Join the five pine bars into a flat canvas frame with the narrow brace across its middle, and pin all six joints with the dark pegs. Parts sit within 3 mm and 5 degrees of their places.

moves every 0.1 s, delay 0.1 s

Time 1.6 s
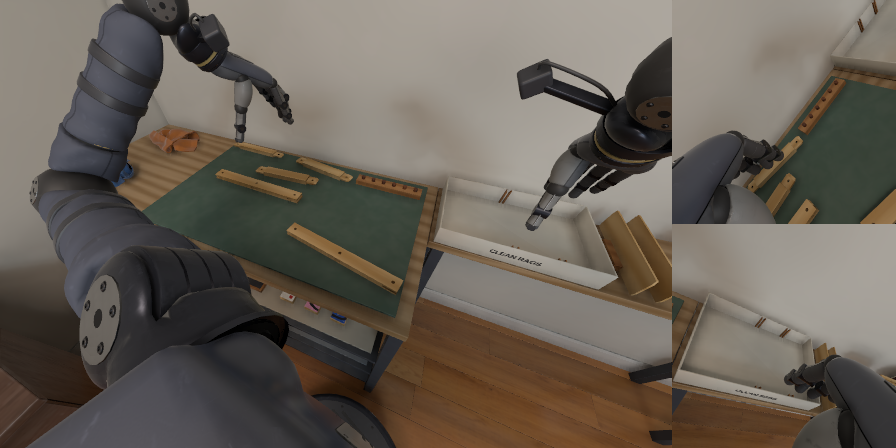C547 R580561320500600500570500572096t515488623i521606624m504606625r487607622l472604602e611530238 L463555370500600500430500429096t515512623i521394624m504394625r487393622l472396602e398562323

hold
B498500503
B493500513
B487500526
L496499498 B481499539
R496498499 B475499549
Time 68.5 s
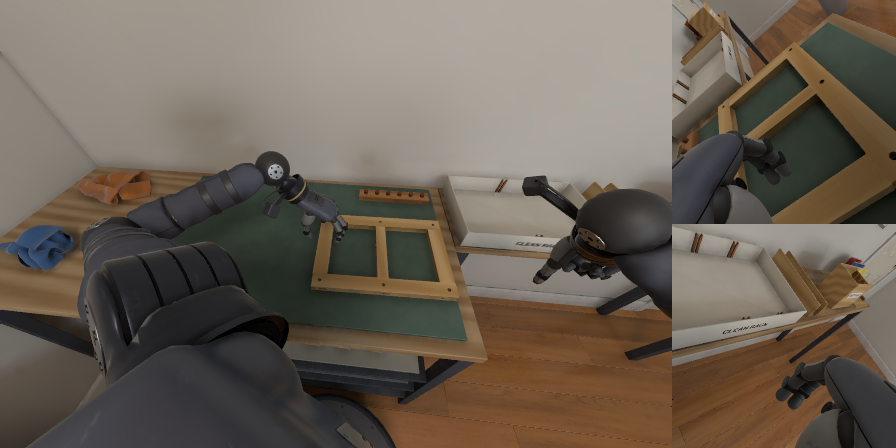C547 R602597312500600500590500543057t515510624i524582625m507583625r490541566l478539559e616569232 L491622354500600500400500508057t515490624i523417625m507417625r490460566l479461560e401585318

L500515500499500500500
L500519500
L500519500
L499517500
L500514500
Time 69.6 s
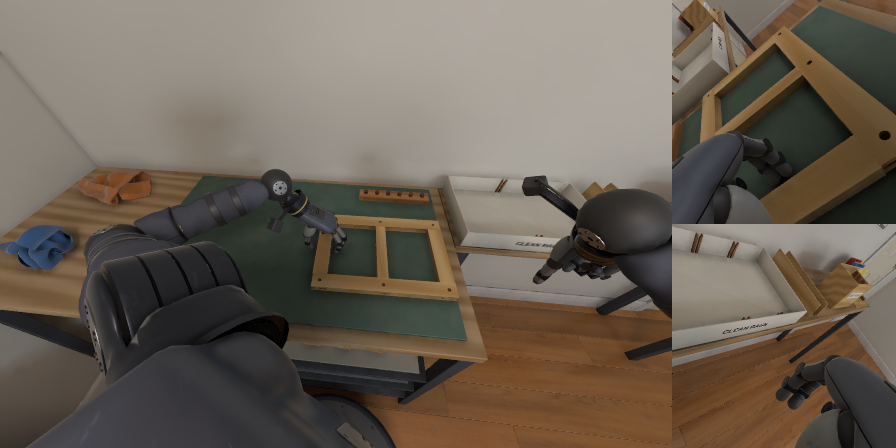C547 R602597312500600500590500543057t515510624i524582625m507583625r490541566l478539559e616569232 L491634354500600499400500508057t515489624i523417625m507417625r490460566l479461560e402588316

L500500500i500512500m500512500
Lt500498500i500501500m500501500
L500499499t500489498i500504499m499504499r500500498l500500498
Lt502478494i499509498m499509497r500500497
L501499500t503470490i499515496m499515495l501500497
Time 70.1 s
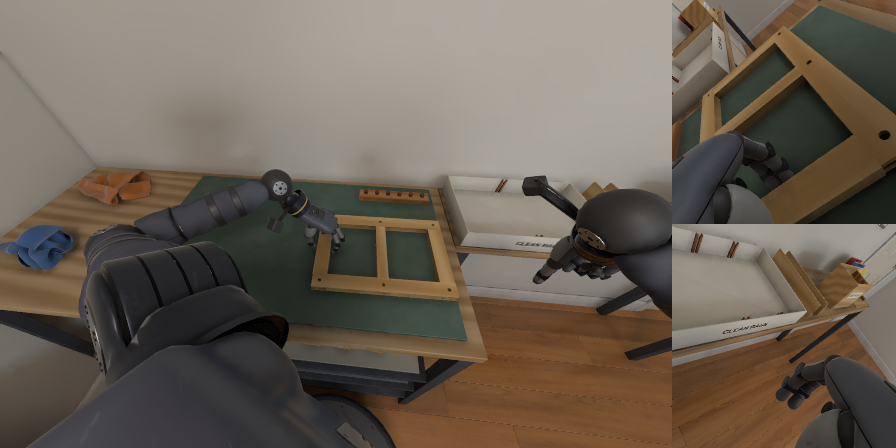C547 R602597312500600500590500543057t515510624i524582625m507583625r490541566l478539559e616569232 L491634354500600499400500508034t515477624i523427625m506427625r490460565l479461559e402588316

L502499500t503473491i499515496r500500497
L503499500501501500500t502473491i499516496m500516495r500500497l501500498
L503499500t502472491m500515495r500500497l500500498
L502499500500500500500t502472491r500500497l500500498
Lt502474492i498514497m499513496r500500497l500500498
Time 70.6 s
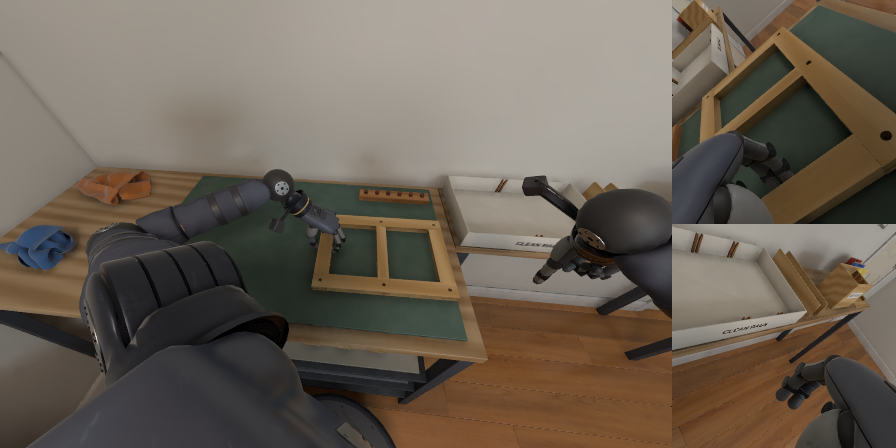C547 R602597312500600500590500543057t515510624i524582625m507583625r490541566l478539559e616569232 L492634354500600500400500509032t515476624i524429625m507429625r490460561l479460555e402587317

Lt502476492i498512497m499512496l500499498
Lt502478494i498511498m499511497r500499497l500499498
Lt501484496i499508498m500508497r500499499l500500499
L500499499t500494499i500503499m500503499r500500501l500501500
Lt500501500i501500500m500499500l500501501
Lt500502500i500498500m500498500
L500497500t500503500i500497500m500497500
L500490500t500503500i500496500m500496500
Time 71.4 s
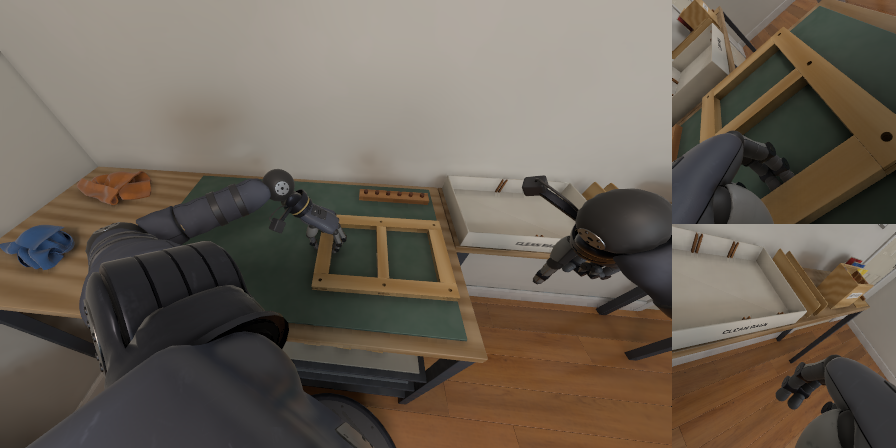C547 R602597312500600500590500543057t515510624i524582625m507583625r490541566l478539559e616569231 L492634354500600500400500509036t515479624i524427625m506427625r491460559l478461553e402587317

L501482501t500506500i500495500m500496500r500500502l500500503
L506476507i500497500r500500504
L512474514500499500500t500503500
L518481523500498500500r500500504l500500502
L522489529500497500500
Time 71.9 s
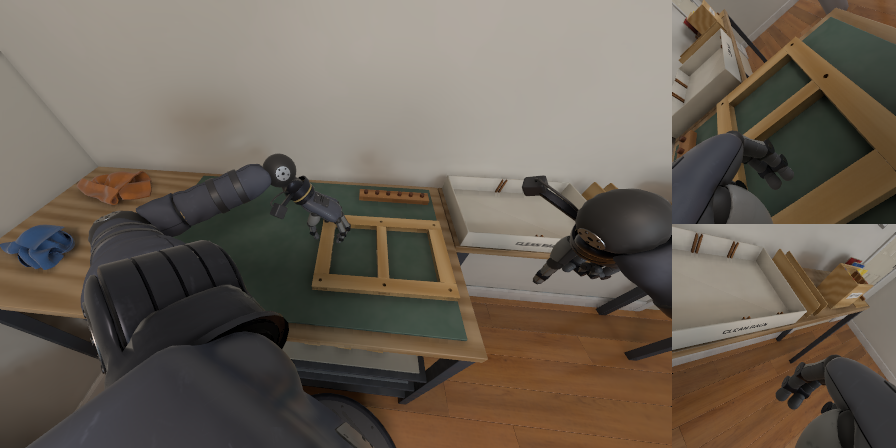C547 R602597312500600500590500543057t515510624i524582625m507583625r490541566l478539559e616569232 L495624357500600500400500508047t515484624i524422625m506422625r491460562l478461556e404583322

L522494531500496500500l501500502
L521498531r499500502e527516517
L522500530500497499500l500500502e534532513
L526500533500497499500l500500501e540528515
L529499538501496500500l500500501
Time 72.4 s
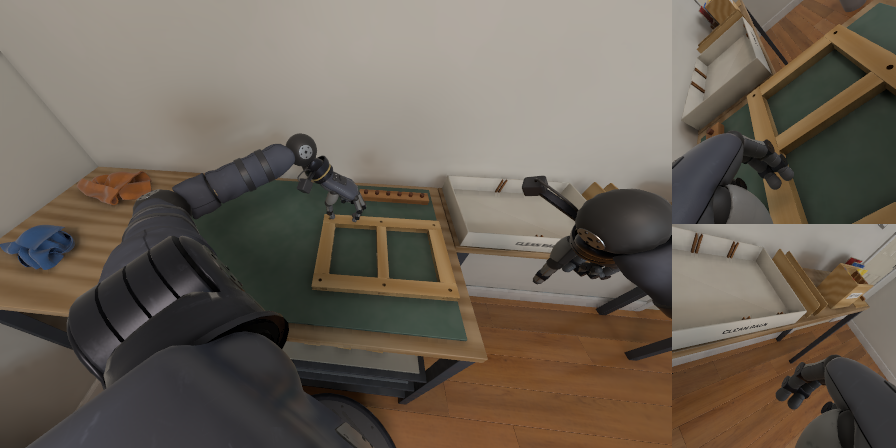C547 R602597312500600500590500543057t515510624i524582625m507583625r490541566l478539559e616569232 L506621373500600499400500503047t515485624i524422625m506422625r490460566l479461559e417584335

L532499539501496500500
R500500500 L532499539501496500500
L531499540501496500500
L530500540501496500500
L528501537501497499500
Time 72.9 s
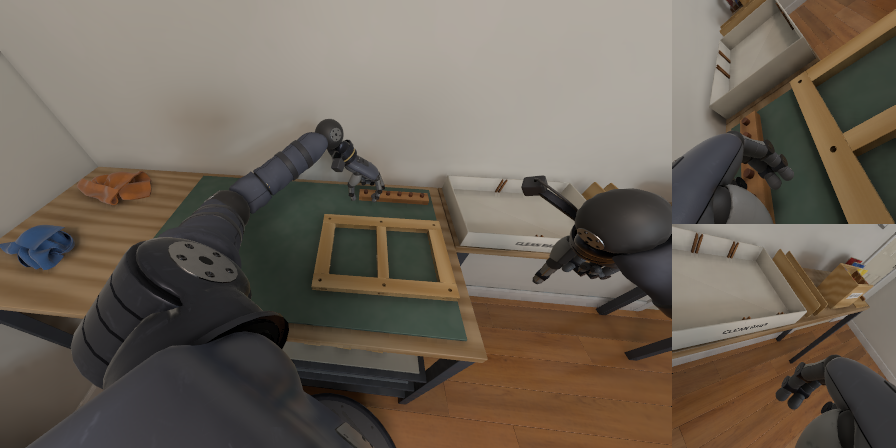C547 R602597312500600500590500543057t515510624i524582625m507583625r490541566l478539559e616569232 L523621395499600499400499496047t515485624i524422625m506422625r490460566l479461560e443590344

L525502533501497499500
L518505525501497500500
L512506517
L506505509
hold
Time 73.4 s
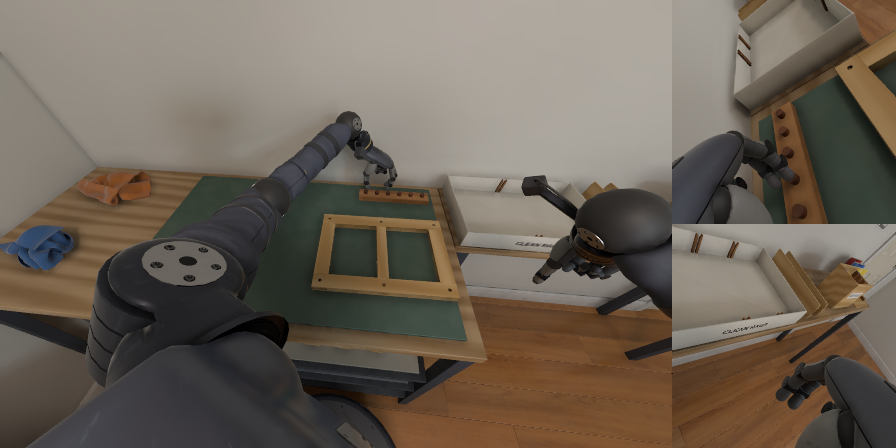C547 R602597312500600500590500543057t515510624i524582625m507583625r490541566l478539559e616569232 L534623410499600499400499491047t515485624i524422625m506422625r490460566l479461560e464586349

hold
hold
L499504501501499499500t500492500i500507500m500507500
L498509501t500488500i500511500m500512500
L498510501t500492500i500508500m500508500
